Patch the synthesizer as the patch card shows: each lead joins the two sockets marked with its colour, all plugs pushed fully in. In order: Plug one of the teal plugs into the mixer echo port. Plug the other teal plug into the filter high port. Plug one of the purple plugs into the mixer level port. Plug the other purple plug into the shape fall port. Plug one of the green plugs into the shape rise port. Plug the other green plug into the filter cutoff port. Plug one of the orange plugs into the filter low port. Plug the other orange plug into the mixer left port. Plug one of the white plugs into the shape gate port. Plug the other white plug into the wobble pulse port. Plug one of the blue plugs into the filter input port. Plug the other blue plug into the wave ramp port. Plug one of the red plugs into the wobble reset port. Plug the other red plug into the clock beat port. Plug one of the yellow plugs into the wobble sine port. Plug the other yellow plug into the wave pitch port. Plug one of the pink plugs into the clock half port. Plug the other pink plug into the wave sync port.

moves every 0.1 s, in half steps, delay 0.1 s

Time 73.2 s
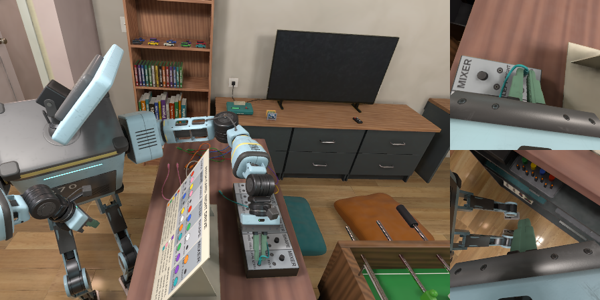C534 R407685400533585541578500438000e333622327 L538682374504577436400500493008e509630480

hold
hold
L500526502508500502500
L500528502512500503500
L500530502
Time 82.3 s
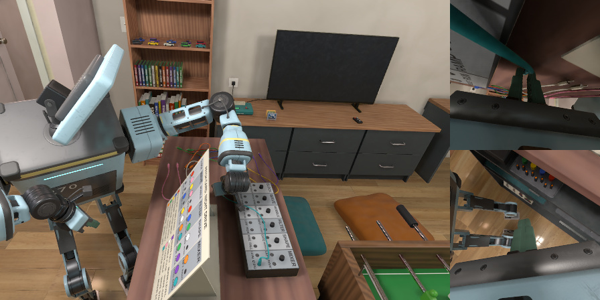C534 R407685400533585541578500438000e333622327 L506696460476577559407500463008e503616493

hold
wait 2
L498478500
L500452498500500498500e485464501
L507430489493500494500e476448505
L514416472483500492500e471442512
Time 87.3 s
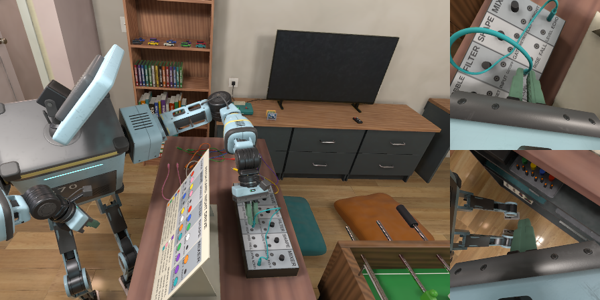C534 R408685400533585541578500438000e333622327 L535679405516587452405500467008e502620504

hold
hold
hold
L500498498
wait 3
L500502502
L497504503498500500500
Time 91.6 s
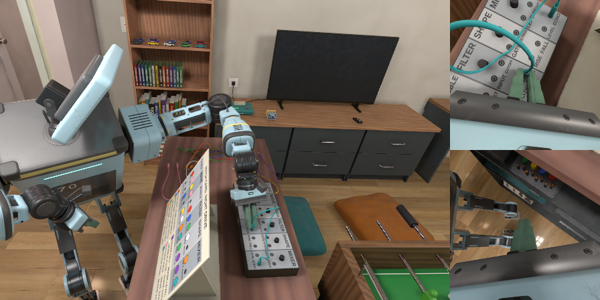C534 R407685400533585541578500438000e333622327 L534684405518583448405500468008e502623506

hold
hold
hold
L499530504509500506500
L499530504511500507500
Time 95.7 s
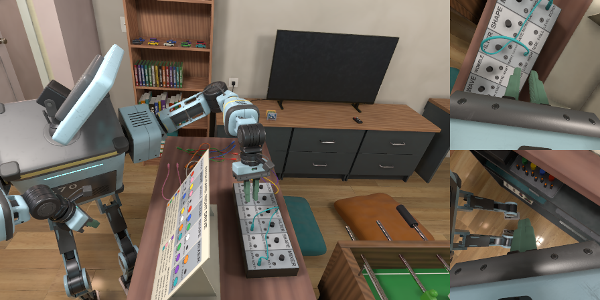C534 R407685400533585541578500438000e333622327 L532660414509595472406500467017e498608501

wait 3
L500502500
hold
L500502500
hold
hold
L503498523508500502529
L505492552515500505500
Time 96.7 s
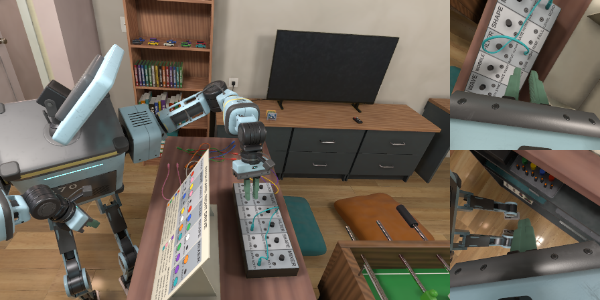C534 R407685400533585541578500438000e333622327 L532659414509596473405500467017e498608501

L508486582523502507500
L511484605533504509500
L512484620536504512500
L513486626538504513500
L513492628540504513500e489496522
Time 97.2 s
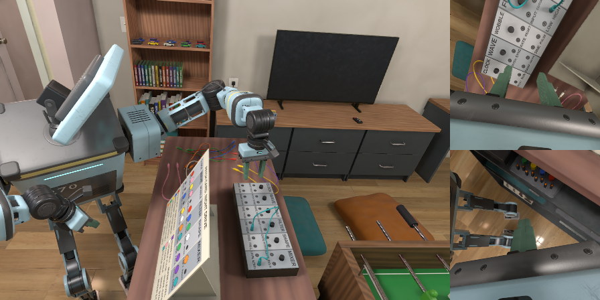C534 R407685400533585541578500438000e333622327 L534656441500600499405500470046e496610507

L513496628543504512500e476470515
L515502628543504512500e466446507
L514508630541502511500e460432495
L515516628541502511500e464436486
L513524626539504511500e481466492
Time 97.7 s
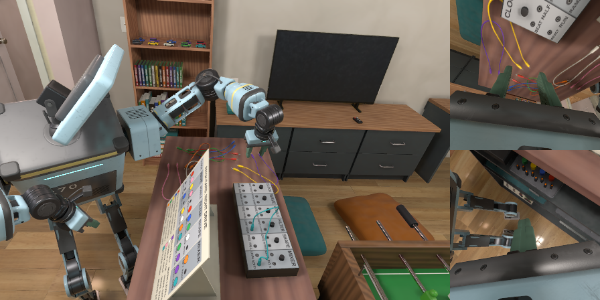C534 R407685400533585541578500438000e333622327 L538657479489591539404499474046e488598510

L514534620539504509500e492482488
L515544616537504508500e500490484
L516552614537504508500e511506488
L514556610535504508500
L513560605533504507500
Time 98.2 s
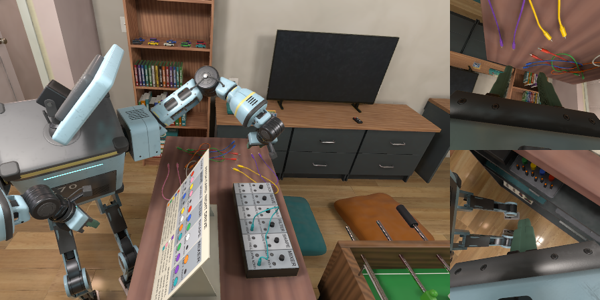C534 R407685400533585541578500438000e333622327 L542668508484574565403500476046e488596508

L515562600533504507500
L513568581528504504500
L510572557520504502500
L505564532
L502550511504500501500
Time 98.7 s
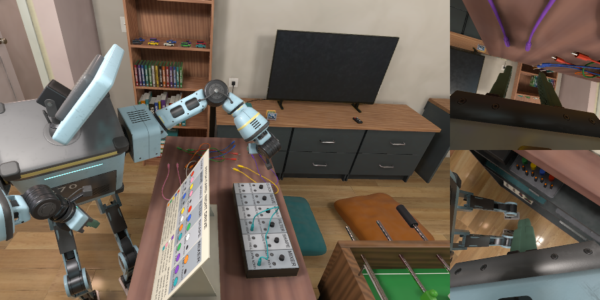C534 R408685400533585541578500438000e333622327 L544688530483555582402500479046e496610508

L500528502
hold
hold
hold
hold
hold
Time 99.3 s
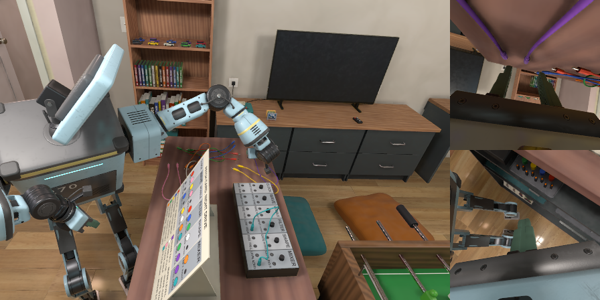C534 R408685400533585541578500438000e333622327 L544691530482555582402500479046e498613508

L500500498
L500498498
hold
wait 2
L500502500500498500472
L502506502500494500500
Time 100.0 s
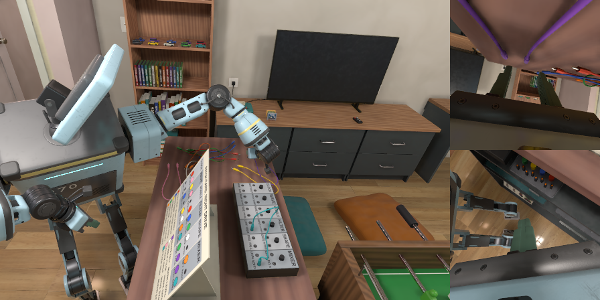C534 R407685400533585541578500438000e333622327 L544691530482555582402500478040e498613508

L502510502500492500500
L502512500500494500500
L500512500500496500500
L500510500
L500510500
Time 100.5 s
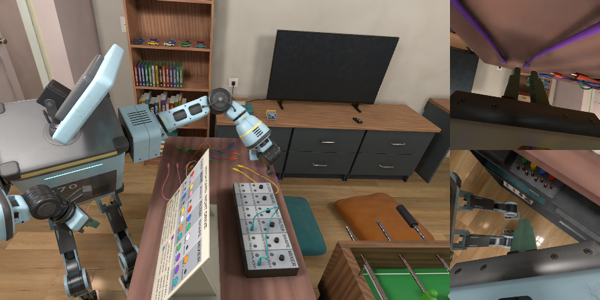C534 R408685400533585541578500438000e333622327 L545694530478554581404500474018e499617508

L500510500
L500510500
L500510500
L500510500
L500512500
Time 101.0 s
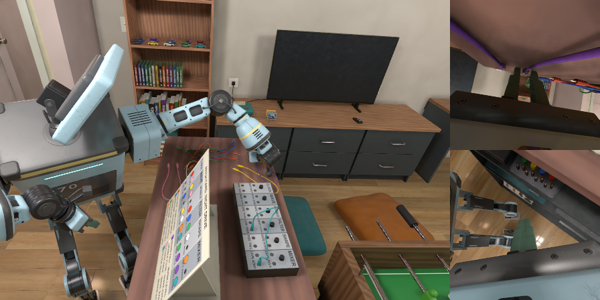C534 R407685400533585541578500438000e333622327 L545696530478554581404500474018e500619508

L500500500
hold
hold
hold
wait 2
L500500500500500500482
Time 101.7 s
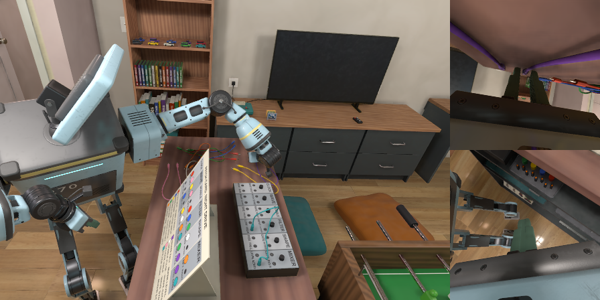C534 R407685400533585541578500438000e333622327 L545696530478554581404500474018e500619508

hold
hold
hold
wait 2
L502486492495500497500
L504470482489500495500
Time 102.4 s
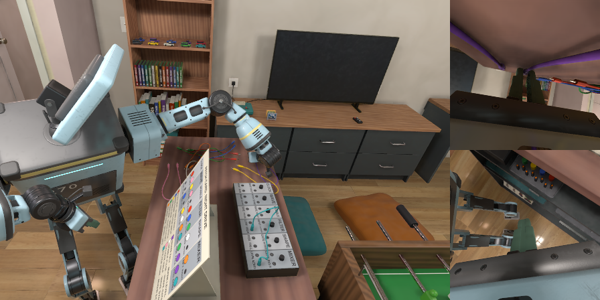C534 R408685400533585541578500438000e333622327 L545696530478555581404500474009e499618508

L504452472481502494500
L504440464475502494500
L503432458473502494500
L502430453473502494500
L503430449471502493500
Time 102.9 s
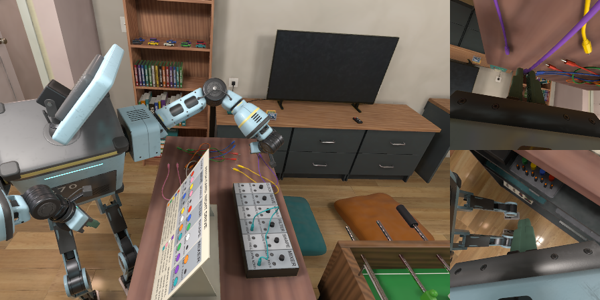C534 R407685400533585541578500438000e333622327 L546683522483570569403500475009e493607511

L503432448471502493500
L502432447471502493500
L502432445471502493500e475474509
L502430445471502493500
L502430445471502493500
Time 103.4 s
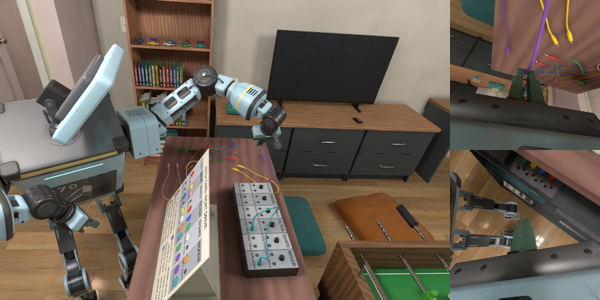C534 R407685400533585541578500438000e333622327 L547664507489587548403500477009e485598515

L502430445471502493500
L503430448471502493500
L503428449471502493500
L502424453469502493500e490488500
L501420459469502493500e488488499
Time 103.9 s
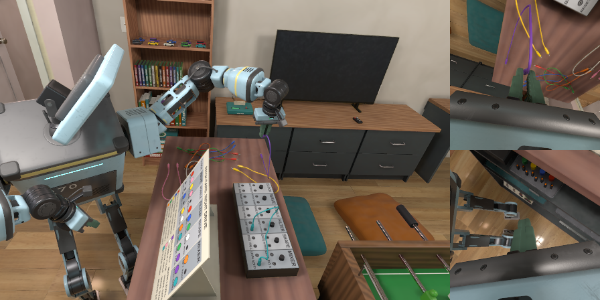C534 R408685400533585541578500438000e333622327 L548642491496598519402500479009e481594516

L499416467467502493500e491492502
L500416473466504495500e493494503
L500414482466504495500e496492499
L501414486466502495500e495494495
L499412487466502495500e498494489
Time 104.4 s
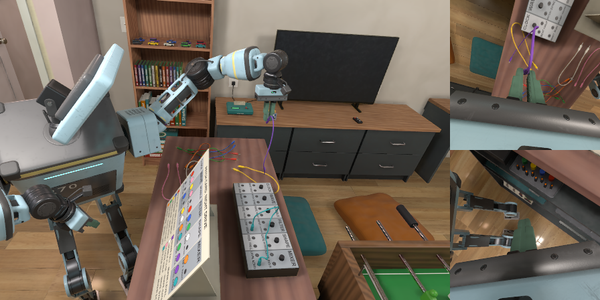C534 R408685400533585541578500438000e333622327 L548620483502599490402500482009e479592517

L492412488467504493500e498490489
L484414488469504493500e493488492
L468422489472502496500e484490507
L450434487476502497500e474492525
L433452487484502498500e460498542
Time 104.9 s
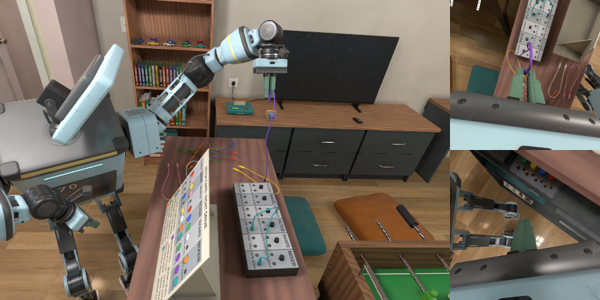C534 R408685400533585541578500438000e333622327 L543595480507591459401500484009e475589517

L421468488490500500500e454502551
L415482487
L414490489
L414492489
L415492487
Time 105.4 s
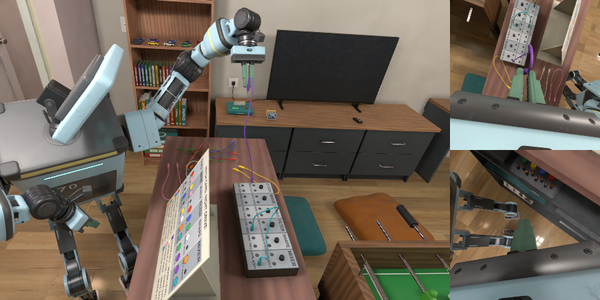C534 R407685400533585541578500438000e333622327 L523588476508588453401500484009e465590528

L423492489e477516530
L430494491
L446496492
L462496496e492508510
L480498498e503508505
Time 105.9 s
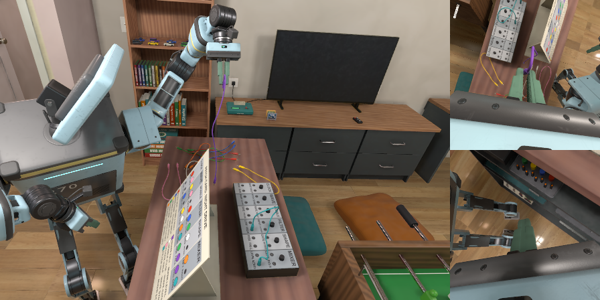C534 R407685400533585541578500438000e333622327 L501586473508588453401500484009e457593536

hold
hold
hold
hold
hold
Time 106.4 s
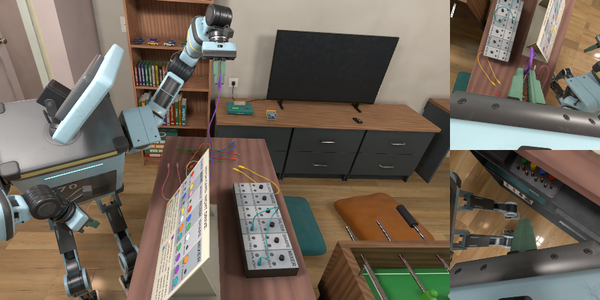C534 R408685400533585541578500438000e333622327 L500586473507588453401500485009e458594536

hold
hold
hold
hold
hold
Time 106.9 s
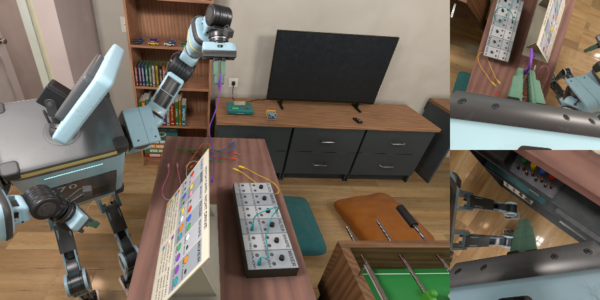C534 R407685400533585541578500438000e333622327 L500586473507588453401500485009e458594536

hold
hold
hold
hold
hold
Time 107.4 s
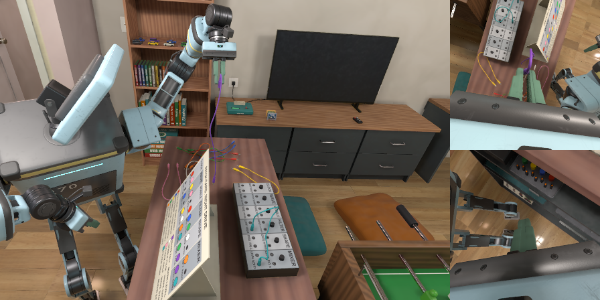C534 R407685400533585541578500438000e333622327 L500586473507588453401500485009e458594536

hold
hold
hold
hold
hold
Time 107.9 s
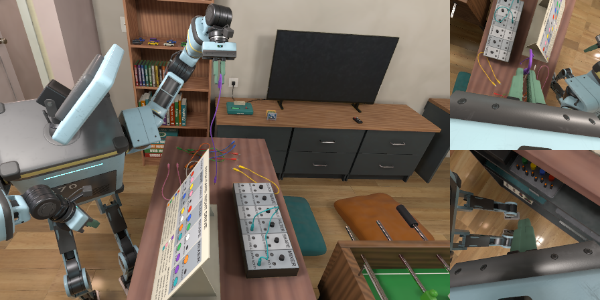C534 R407685400533585541578500438000e333622327 L500586473507588453401500485009e458594536

hold
hold
hold
hold
hold
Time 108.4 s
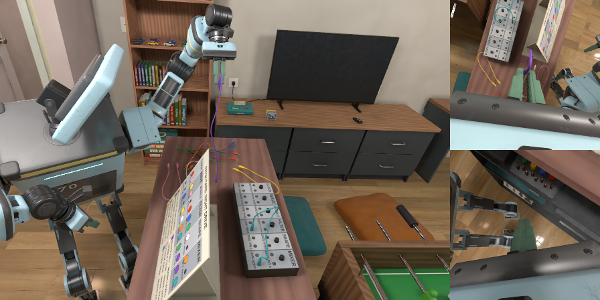C534 R407685400533585541578500438000e333622327 L500586473507588453401500485009e458594536

hold
hold
hold
hold
hold
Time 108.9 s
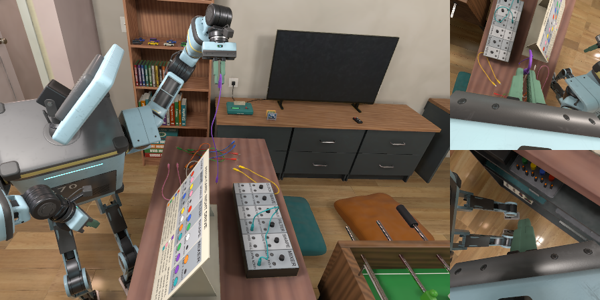C534 R407685400533585541578500438000e333622327 L500586473507588453401500485009e458594536

hold
hold
hold
hold
hold
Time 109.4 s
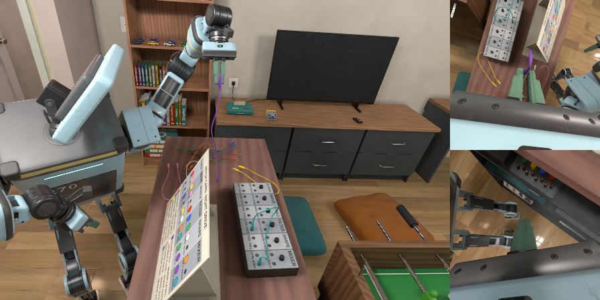C534 R407685400533585541578500438000e333622327 L500586473507588453401500485009e458594536

hold
hold
L503510486500502498500
L507522471
L510534455500504500500
L513542443498504500500
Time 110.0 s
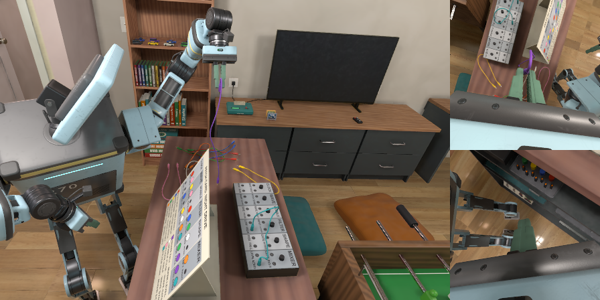C534 R407685400533585541578500438000e333622327 L501589469507588453401501486009e459595536

L514548436498506500500
L517548432500506500500e526502483
L521546431500508500500e528496477
L525546432498508500500e532496474
L528544430498508500500
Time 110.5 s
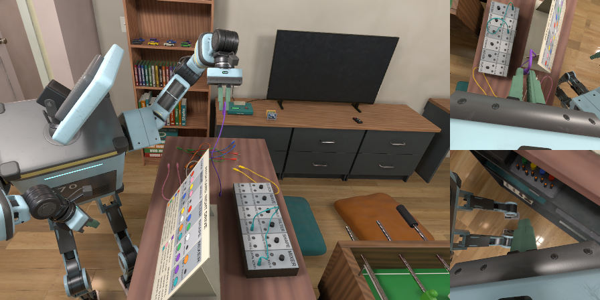C534 R407685400533585541578500438000e333622327 L506604449504588452400501493009e468595531

L530540431500508500500
L532540429500508500500
L532540429498508500500
L532540431498508500500e529490453
L529542433498508500500
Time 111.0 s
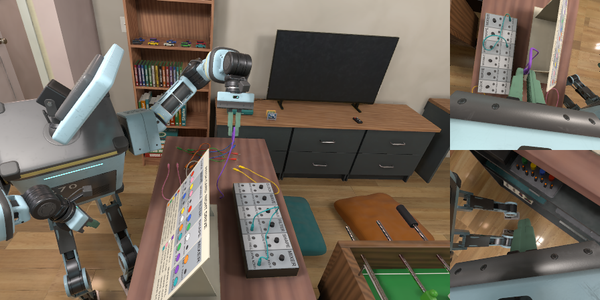C534 R408685400533585541578500438000e333622327 L515615430500588452400500501009e478593519

L527544432
L527548432498502500500
L525552434496500499500
L523554435496498499500
L520556437496496499500e520498457
